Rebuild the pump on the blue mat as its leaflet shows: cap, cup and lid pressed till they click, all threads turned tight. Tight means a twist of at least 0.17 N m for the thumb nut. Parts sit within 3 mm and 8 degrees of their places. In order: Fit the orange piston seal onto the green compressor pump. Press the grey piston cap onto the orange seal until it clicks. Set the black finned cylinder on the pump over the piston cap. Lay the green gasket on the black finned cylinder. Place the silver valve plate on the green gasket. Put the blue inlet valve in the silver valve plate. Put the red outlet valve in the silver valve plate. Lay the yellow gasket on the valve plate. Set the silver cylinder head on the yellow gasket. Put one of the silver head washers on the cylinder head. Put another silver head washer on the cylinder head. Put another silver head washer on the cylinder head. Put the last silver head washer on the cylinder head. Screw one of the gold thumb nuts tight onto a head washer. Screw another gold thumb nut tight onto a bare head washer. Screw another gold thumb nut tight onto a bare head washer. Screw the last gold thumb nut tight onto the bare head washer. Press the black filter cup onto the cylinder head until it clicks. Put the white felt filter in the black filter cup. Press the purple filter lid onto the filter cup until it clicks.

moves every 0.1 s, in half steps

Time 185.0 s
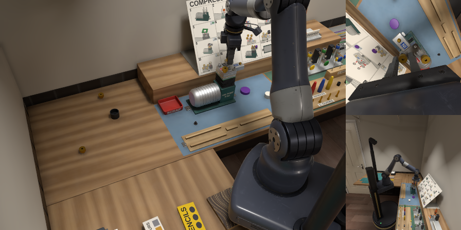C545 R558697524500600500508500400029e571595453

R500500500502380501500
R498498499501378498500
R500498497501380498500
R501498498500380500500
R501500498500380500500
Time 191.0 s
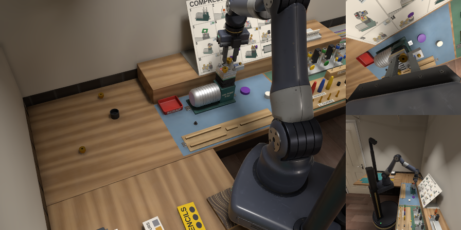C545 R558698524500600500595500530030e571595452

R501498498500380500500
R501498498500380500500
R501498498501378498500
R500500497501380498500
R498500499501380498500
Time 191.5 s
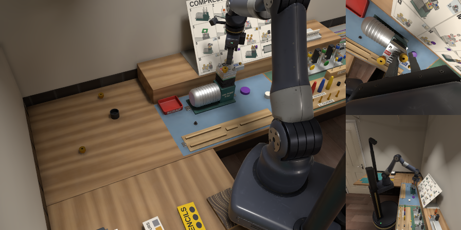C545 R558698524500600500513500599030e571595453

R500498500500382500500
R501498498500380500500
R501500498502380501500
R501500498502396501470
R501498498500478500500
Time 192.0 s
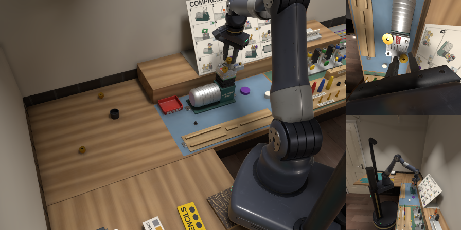C545 R558698524499600500419500559024e571595453

R501498498500568500500
R501498498500612500500
R501498498498620499500
R501498498498622499500
R501498498500620500500
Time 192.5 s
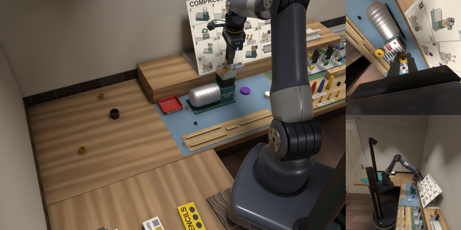C545 R558698524500600500496500600022e571595453

R503498497499620502500
R501498496499622502500
R501498496499620502500
R501498496497618500500
R501498496497620500500
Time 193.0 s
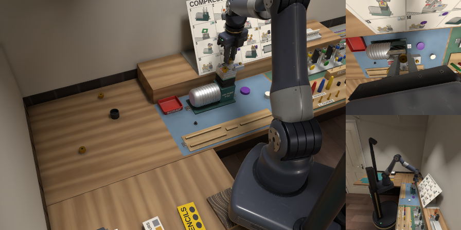C545 R558698525500600501588500547021e571595452

R501498496499620502500
R501498496499620502500
R501498496499622502500
R500498497499622502500
R500498497499620502500
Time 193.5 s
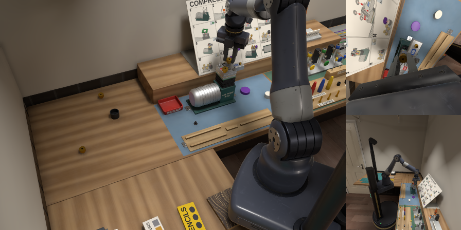C545 R558698524500600501587500450021e571595453

R500498497499620502500
R500496497499620502500
R500496497499620502500
R500496497499620502500
R500496497500620500500
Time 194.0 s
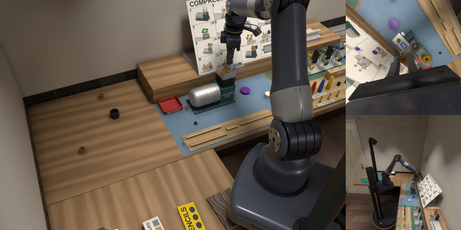C545 R558698524500600500492500400021e571595453

R500496497500620500500
R500496497500622500500
R500496497499612502500
R500496497499570502500
R500496497500526500500
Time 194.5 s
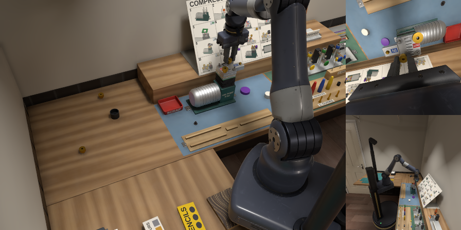C545 R558698524500600500408500460021e571595453

hold
hold
R500496497500448500510
R500496497500398500508
R500496497500380500500
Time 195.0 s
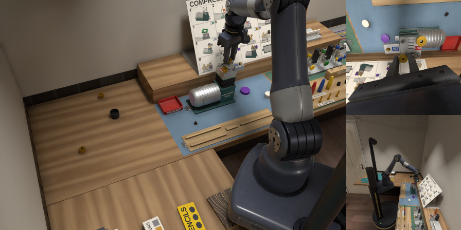C545 R558697524500600500427500431029e571595453

R501500498500380500500
R501500498501380498500
R501500498503382500500
R501498498502380501500
R501500498500378500500
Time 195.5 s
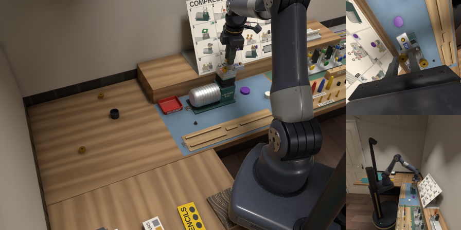C545 R558697524500600501530501405029e571594452

R500500500501380498500
R500500500501378498500
R501498498500378500500
R501498498500378500500
R501498498500380500500
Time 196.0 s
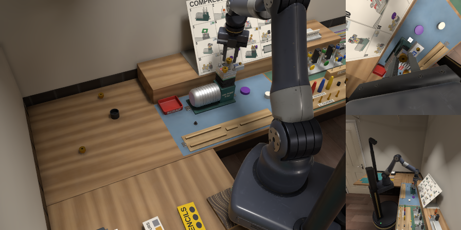C545 R558697524499600500599501486029e571595453

R500500497501380498500
R500500497501380498500
R500498500500380500500
R500498500500380500500
R501500498502380501500
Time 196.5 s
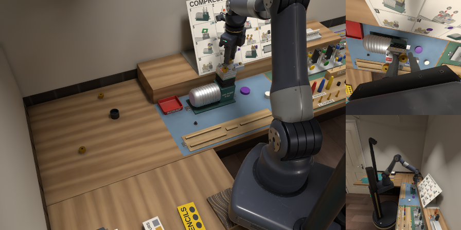C545 R558697524500600500564500576029e571595453

R500498497503380500500
R501498498501380498500
R501498498501380498500
R500500500500380500500
R500500497500380500500
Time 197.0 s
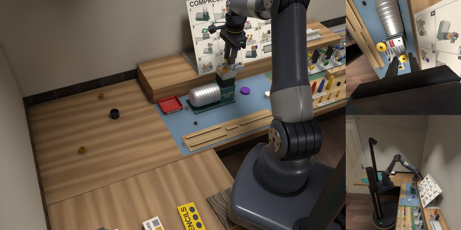C545 R558697524500600500449500586029e571595453

R501500498500396500471
R501498498502478501500
R500498500500570500500
R501498498500614500500
R501498498500622500500
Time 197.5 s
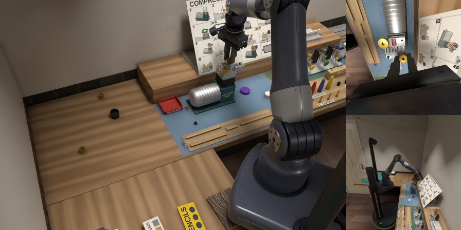C545 R558698524500600500452500588021e571595453

R501498498500622500500
R501498498499620502500
R500498497499620502500
R501498496497620500500
R501498496497620500500
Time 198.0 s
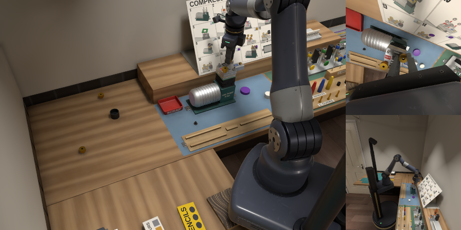C545 R558698524500600500559500581021e571595453

R501498496499620502500
R500498497499620502500
R500498497499622502500
R500498497499620502500
R500498497499620502500
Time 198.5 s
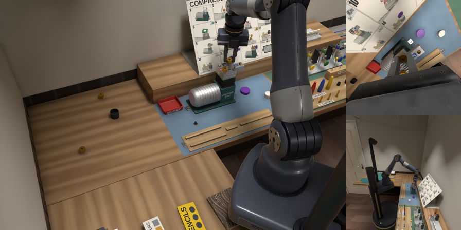C545 R558698524500600501600500492021e571595453

R500498497499620502500
R500498497499620502500
R500498497499620502500
R500498497499620502500
R500498497499620502500
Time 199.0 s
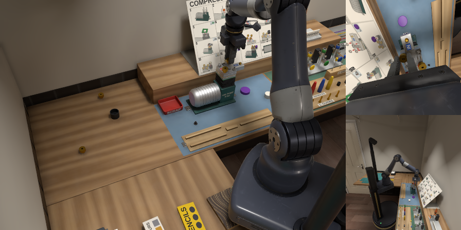C545 R558698524500600500536500407021e571595453

R500498497499622502500
R500498497497618500500
R500498497497620500500
R500498497500620500500
R500498497500612500500
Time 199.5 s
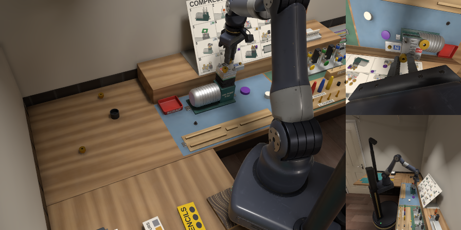C545 R558698524500600500424500435021e571595453

R500498497500570500500
R500496497500526500500
hold
hold
R500496497500500500510
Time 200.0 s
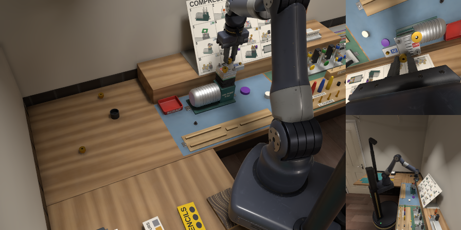C545 R558698524500600500408500462021e571595452

R500496497500500500509
hold
R501500498
R501500498500492500500
R501500498500450500500
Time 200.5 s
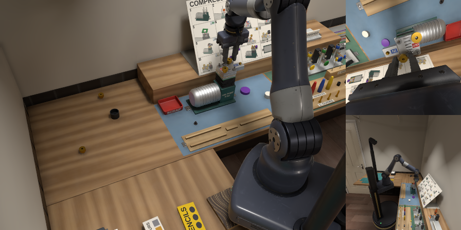C545 R558697524500600500408500460030e571595452

R500498500500406500500
R500500500500384500500
R501500498500380500500
R501498498500378500500
R501498498502378501500
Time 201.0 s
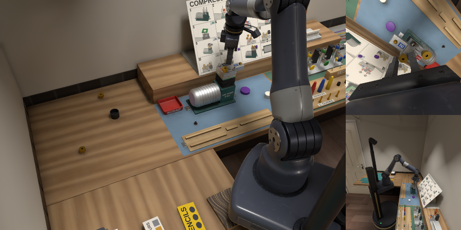C545 R558697524500600500486500401030e571595453

R501500498503382500500
R501500498501380498500
R498498499501380498500
R498498499500382500500
R501498498500380500500
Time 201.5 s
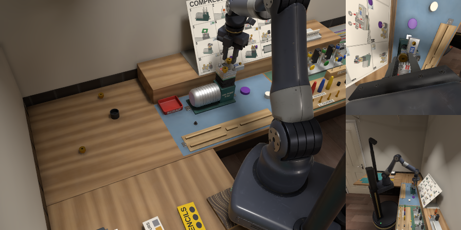C545 R558697524500600500583500444030e571595452

R501500498500378500500
R501500498500380500500
R500498500501380498500
R500498500503380500500
R500498497500380500500
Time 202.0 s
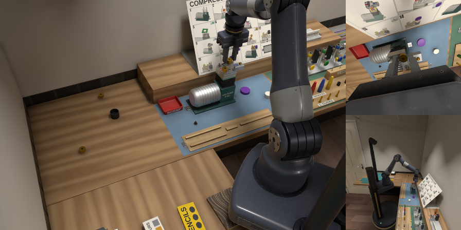C545 R558697524500600500591500541030e571595453

R501500498500380500500
R501500498501380498500
R501498498501380498500
R500498497500380500500
R498500499500380500500
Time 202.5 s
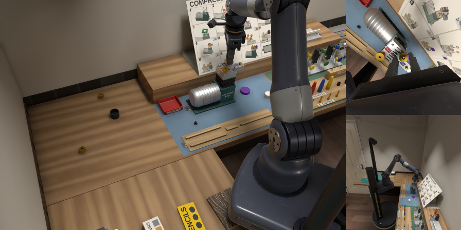C545 R558697524500600500492500600030e571595453

R500500500502380501500
R501498498502380501500
R501498498501378498500
R501498498501380498500
R500500500500390500470
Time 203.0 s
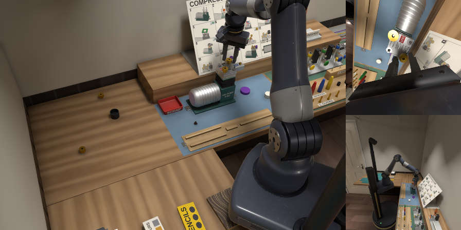C545 R558697524500600500407500536030e571595453

R501500498502430501500
R500500497502474501500
hold
hold
hold
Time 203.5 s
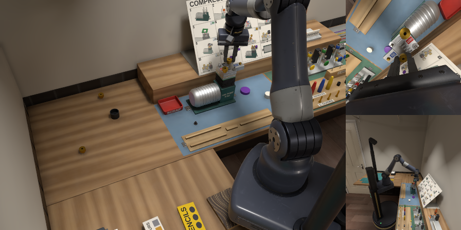C545 R558698524500600500400500504021e571595453

R500498497498552499500
R500498497497602500500
R500498497499620502500
R501498498500620500500
R501498498500620500500
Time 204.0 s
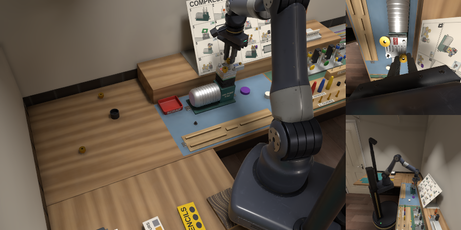C545 R558698524500600500435500576021e571595453

R501498498500620500500
R501498498499620502500
R503498497499622502500
R503498497499620502500
R503498497497620500500
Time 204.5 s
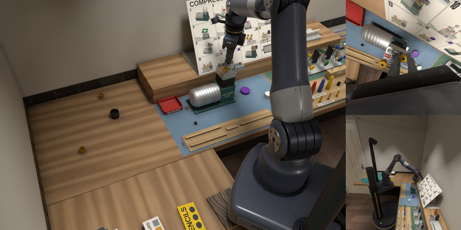C545 R558698525499600500540500592020e571595452

R501498496497620500500
R501498496497618500500
R501498496499620502500
R501498496499620502500
R501498496499622502500
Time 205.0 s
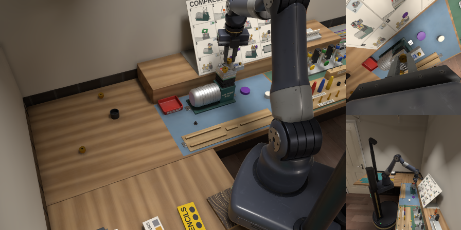C545 R558698525500600501600500493020e571595452

R501498496497622500500
R501498496499622502500
R500498497499620502500
R500498497499624502500
R501498498499622502500
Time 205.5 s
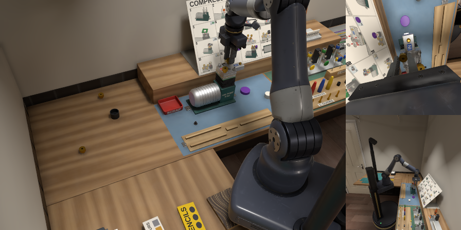C545 R558698524500600500538500407022e571595453

R501498498500622500500
R503498497500624500500
R503498497500622500500
R501498496499622502500
R500498497499622502500
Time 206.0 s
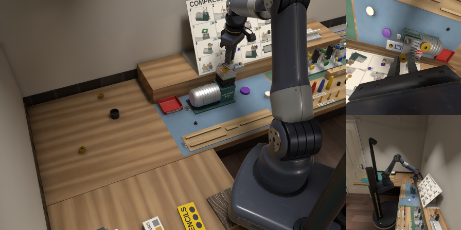C545 R558698524500600500440500420021e571595452

R500498497499612502509
R498498499500572500500
hold
R500500500500504500500
R501500498
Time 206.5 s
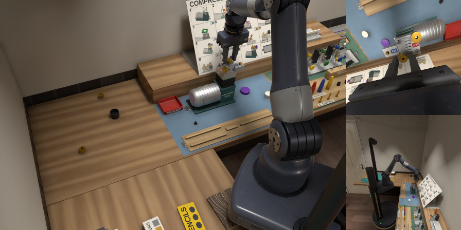C545 R558698524500600500408500462030e571595452

hold
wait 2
R501478498
R497458497500496500500
R479448485500482500500
R454452471500462500507
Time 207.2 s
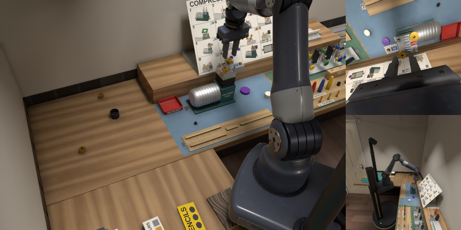C545 R556690523500600500410500456030e571592449

R429474457500442500500
R411500448500426500500
R405516446500420500500
R406522444500420500500
R406524444500422500500
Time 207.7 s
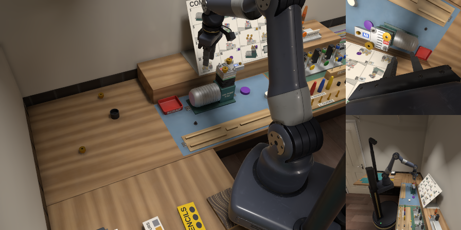C545 R536689512500600500450500414037e563590442

R408524445500422500500
R405526446500420500500
R408526445499422502500
R405526446499422502500
R407528447499420502500
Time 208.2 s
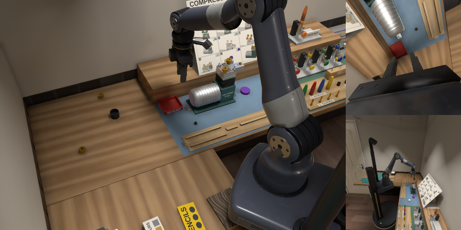C545 R507697496501600500528500404037e551592439

R408528445500420500500
R408526445502422501500
R409526447500424503500
R408528445499422502500
R408528445499420502500
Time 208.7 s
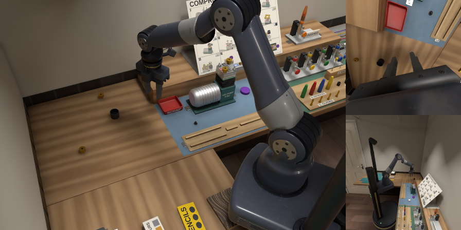C545 R482705482500600500586500449037e536598437

R408526445500420500500
R411526448502422501500
R407528447500422503500
R409526447499424502500
R409526447500422500500
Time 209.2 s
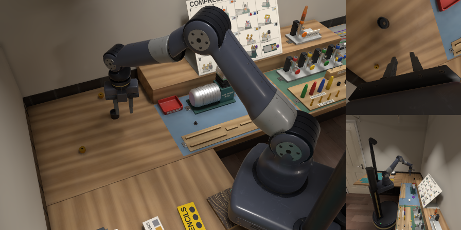C545 R456713467500600500598500520037e520609433

R409528447500420500500
R409528447499422502500
R408526445499420502500
R411526448500422503500
R420536453500430503500
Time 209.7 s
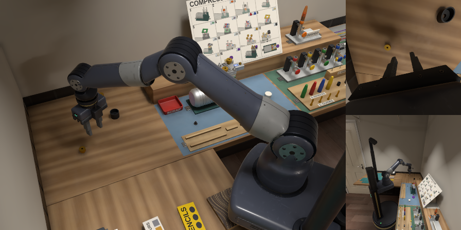C545 R431721453500600500558500581037e504628427

R432544460500440503500
R458544476500462500500
R482538490500484500500
R497522500
hold
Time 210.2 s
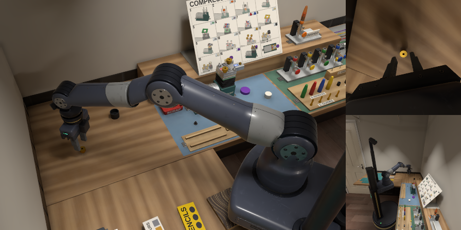C545 R420731447501600500531500595037e497644424

hold
hold
hold
hold
R504496501
hold
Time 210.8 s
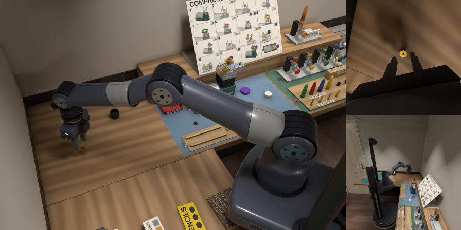C545 R420731447500600500531500595037e497643424

R503498503
hold
hold
R503498500
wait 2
R503514500
